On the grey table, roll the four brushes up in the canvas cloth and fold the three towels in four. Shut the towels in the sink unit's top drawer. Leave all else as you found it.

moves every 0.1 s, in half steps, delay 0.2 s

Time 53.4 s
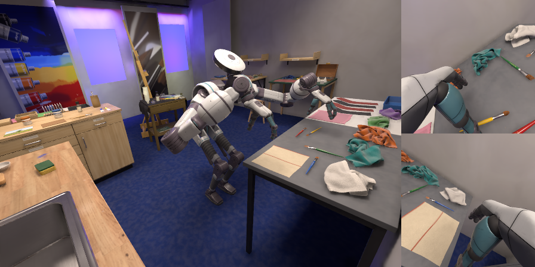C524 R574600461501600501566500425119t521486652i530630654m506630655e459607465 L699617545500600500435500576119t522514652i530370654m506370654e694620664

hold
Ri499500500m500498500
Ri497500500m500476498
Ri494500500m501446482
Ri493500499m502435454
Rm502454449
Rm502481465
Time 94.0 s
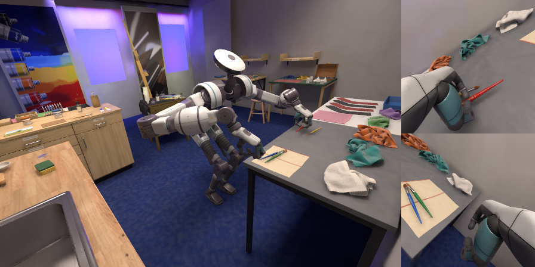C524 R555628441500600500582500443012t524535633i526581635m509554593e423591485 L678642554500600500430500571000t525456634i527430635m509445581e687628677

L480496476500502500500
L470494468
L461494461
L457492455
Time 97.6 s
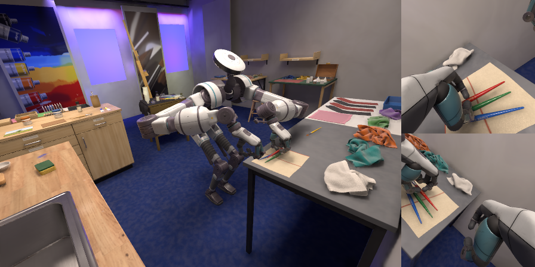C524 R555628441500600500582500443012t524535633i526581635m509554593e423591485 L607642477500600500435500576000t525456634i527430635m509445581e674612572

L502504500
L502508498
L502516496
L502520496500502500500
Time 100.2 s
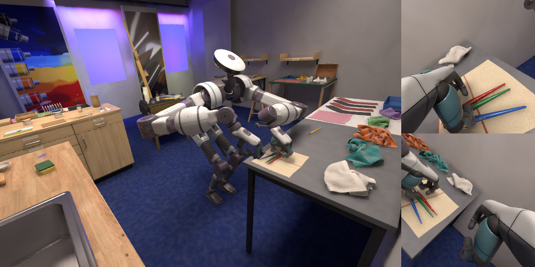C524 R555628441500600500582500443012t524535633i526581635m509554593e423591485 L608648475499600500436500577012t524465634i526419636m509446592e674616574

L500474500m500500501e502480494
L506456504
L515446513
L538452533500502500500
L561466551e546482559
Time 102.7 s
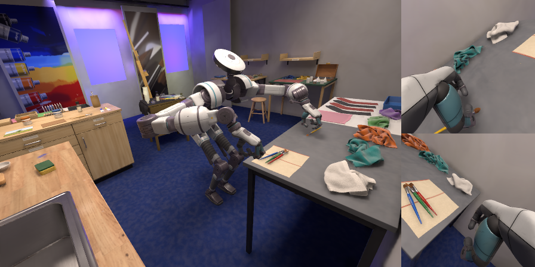C524 R555628441500600500582500443012t524535633i526581635m509554593e423590485 L684637539500600500442500581012t524465634i526419636m509446593e698599672

L542514533500502500500
L528508522
L513504511
hold
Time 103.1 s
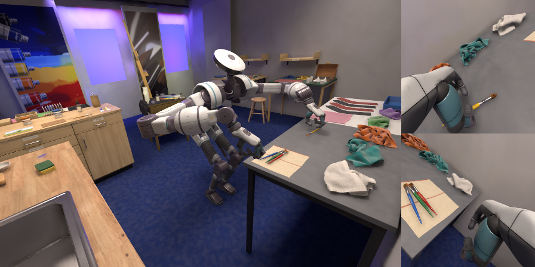C524 R555628441500600500582500443012t524535633i526581635m509554593e423591485 L697640549500600500443500582012t524465634i526419636m509446593e694595686

hold
hold
hold
hold
Rt500497505i499505507m500500505
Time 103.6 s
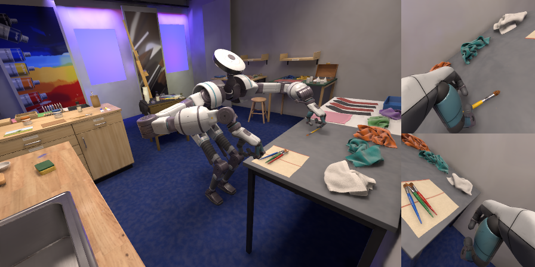C524 R555628441500600500582500443012t524535633i526581635m509554593e423591485 L698641550500600500443500582012t524465634i526419636m509446593e693595687

Rt500484516i499520517m499504525
Rt501466520i501537518m497529550
Rt501462513i504536509m497558551
Rt499471503i505525500m499568532
Rt497486498
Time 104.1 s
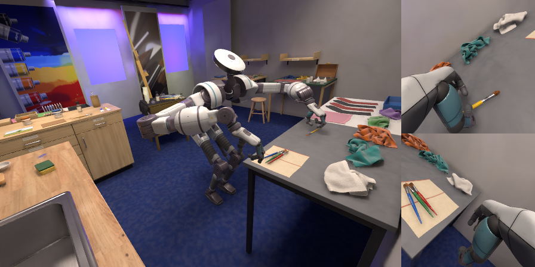C524 R555628441500600500582500443062t525509653i526613655m506570635e423591485 L698641550500600500443500582012t524465634i526419636m509446593e693595687

Rt497493498m500522500
hold
Rt499505501i500496501m500500499
R504500504t499509501i500493501m500495500 L500502500
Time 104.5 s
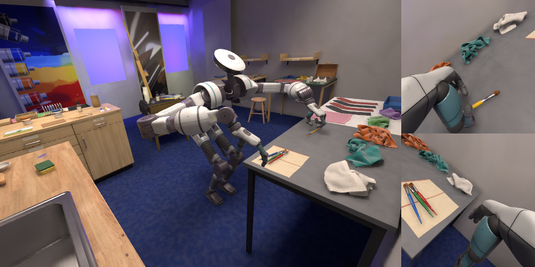C524 R555628441500600500582500443119t522487652i530630654m506630654e423591485 L698641550500600500443500582012t524465634i526419636m509446593e693595687

R509502509t499512501i500490501m500491500
R517502515500502500500t500511500i500490500m500490500 L500506500
R523502520500504500500t500511500i500490500m500489500 L500508500
R528502526500506500500t500510500i500490500m500490500 L500510500
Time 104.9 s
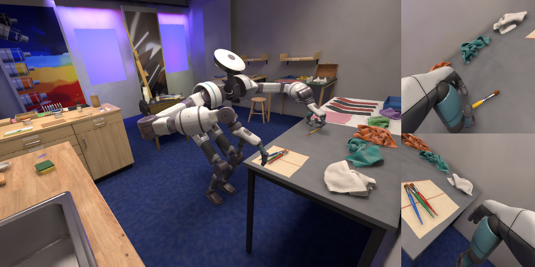C524 R556628442500600500582500443102t521498653i530620655m506623654e424592484 L698641550500600500443500582012t524465634i526419636m509446593e693595687

R536502531500508500500t500506500i500490500m500489500 L500512500
R538504535500508500500t500505500i500496500m500495500 L500514502
R538506535500506500500i500496500m500495500e540538479 L500514502
R538506535500506500500t500501500i500499500m500499500e540534479 L500512500
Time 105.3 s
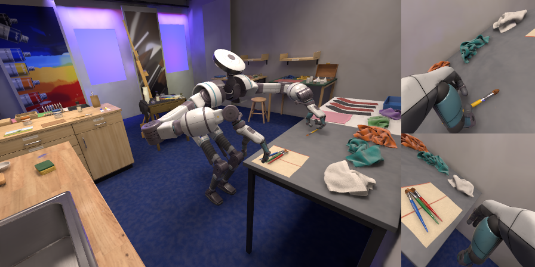C524 R562629448500600500580500439078t522509653i530606655m506609654e429599481 L698643550500600500443500582012t524465634i526419636m509446593e693595687

R538508533500508500500t500504500i500496500m500498500 L500512500
R538508533500508500500t500501500i500499500m500498500 L500512500
R538510535500508500500t500502500i500499500m500499500 L500512500
R538510535500508500500t500499500i500501500m500498500 L500512500
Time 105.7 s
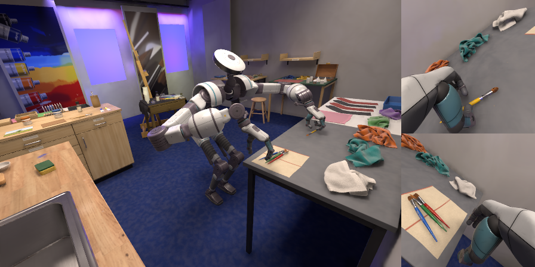C524 R570630455500600500576500435072t522513653i530604655m506607654e438607477 L698646550500600500443500582012t524465634i526419636m509446593e693596687

R538510535500508500500 L500512500
R536514535500508500500 L500512500
R536516533500508500500 L500512500
R536518533500508500500 L500512500
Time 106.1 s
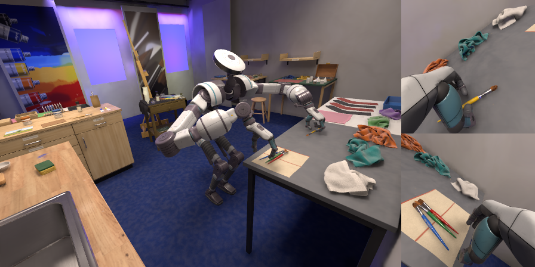C524 R579633463500600500572500430071t522512653i530604655m506604654e451617472 L698649550500600500443500582012t524465634i526419636m509446593e693597688

R536518533500508500500 L500512500
R532518530502508500500 L500512500
R526516526500508500500 L500510500
R519512519 L500508500
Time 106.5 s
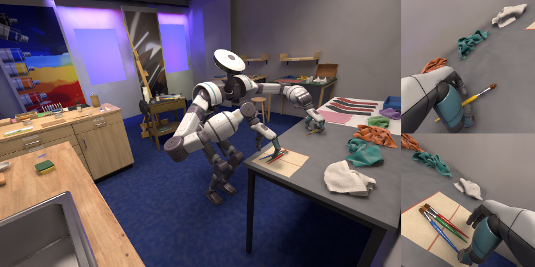C524 R585636469500600500568500427072t522512653i530604655m506604654e459623471 L698651550500600500443500582012t524465634i526419636m509446593e693598688

R513508513500502500500 L500506500
R508504507
Li499499500
hold
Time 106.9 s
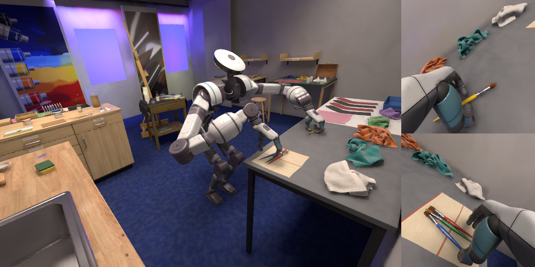C524 R589638473500600500566500424072t522512653i530604655m506604654e467628470 L698652550500600500443500582012t524465634i526419635m509446593e693598688

Li499498500
Lt500499500i500500501
R500502500 Lt500495500i501504501
hold
R502506498 Li501505500
R502508498 Li500505500
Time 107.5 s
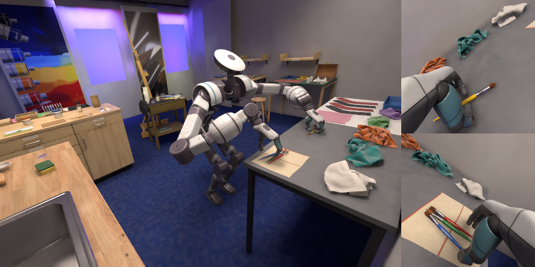C524 R589639473500600500566500424072t522512653i530604655m506604654e467628470 L698652550500600500443500582009t524462634i526421635m509446593e693598688

R502510498 Lt500499500i500505500
R502510496 Lt500498500i500504501
R502512496 Lt500496500i501504501
R502514498 Li501505500
